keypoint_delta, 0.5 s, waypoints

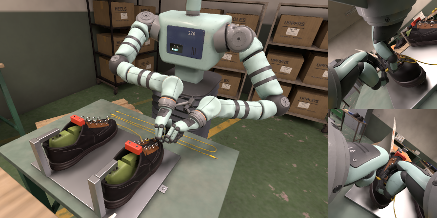R 27 411 485, 11 96 -27, -52 -18 -83, 0, tips 15 32 90, 16 45 92, 5 37 57. L 41 407 471, -49 82 -28, 53 54 65, 0, tips 14 -31 90, 16 -44 92, 6 -37 53. Base. Camera 491, 3 50 86, 100 -6 0

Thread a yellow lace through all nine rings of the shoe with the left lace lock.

R489483488461507521459507522t501511494i502488492m500501496 L497496476468489543460478528t501508501i499492500m500500505 B500500500
